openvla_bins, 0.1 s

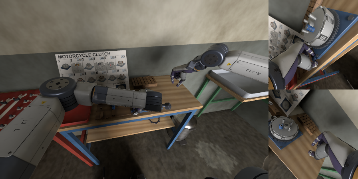R 242 -38 550, 0 76 65, -50 -56 65, 10, tips 15 29 124, 15 64 125, 6 44 74, -10 40 66, -21 39 60. L -1 124 552, -37 73 58, 12 65 -75, 12, tips 14 -28 124, 15 -67 126, 6 -44 67, -10 -42 58, -22 -40 53. Base. Camera 1309, 0 -76 -65

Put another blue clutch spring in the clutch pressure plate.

128 128 128 128 128 128 25 128 128 128 128 128 128 128 128 128 128 128 128 128 128 128 128 128 128 128 128 128 34 129 128 128 128 128 128 128 128 128 128 128 128 128 128 128 128 128 128
